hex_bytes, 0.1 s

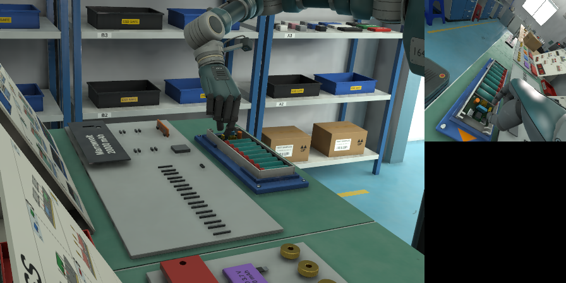R 54 366 1077, 1 100 0, 42 -1 -91, 10, tips 15 28 124, 16 63 126, 7 45 64, -10 42 57, -22 41 52. Base. Camera 419, 3 35 94, 100 -7 0

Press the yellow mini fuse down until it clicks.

7F483A7FD800800800DCF80080080080080080080080C7EC8017E280B80C7EF815800800800
